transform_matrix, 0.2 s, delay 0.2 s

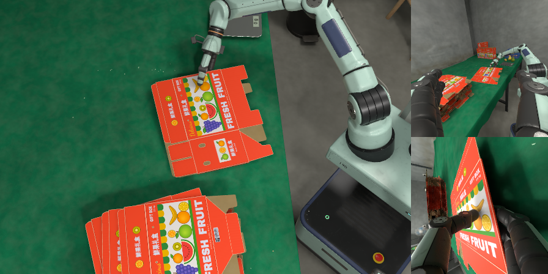R 299 -785 42, 76 31 -57, -49 -30 -82, 6, tips 0 -12 174, 15 16 179, -15 16 178. L 546 118 421, -11 -99 -8, -99 12 -8, 152, tips 0 92 177, 15 -91 178, -15 -91 178. Camera 1142 10 1628, -37 -33 -87, -68 73 1
right matrix: 0.427 -0.492 0.758 0.299 -0.901 -0.302 0.311 -0.785 0.076 -0.816 -0.573 0.042; gripper: 0.006; thumb: 0.000 -0.012 0.174; index: 0.015 0.016 0.179; middle: -0.015 0.016 0.178
left matrix: -0.084 -0.990 -0.111 0.546 -0.071 0.117 -0.991 0.118 0.994 -0.075 -0.080 0.421; gripper: 0.152; thumb: 0.000 0.092 0.177; index: 0.015 -0.091 0.178; middle: -0.015 -0.091 0.178

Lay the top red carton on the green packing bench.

right matrix: 0.427 -0.493 0.758 0.269 -0.901 -0.302 0.311 -0.827 0.076 -0.816 -0.573 0.043; gripper: 0.013; thumb: 0.000 -0.017 0.174; index: 0.015 0.022 0.177; middle: -0.015 0.020 0.178
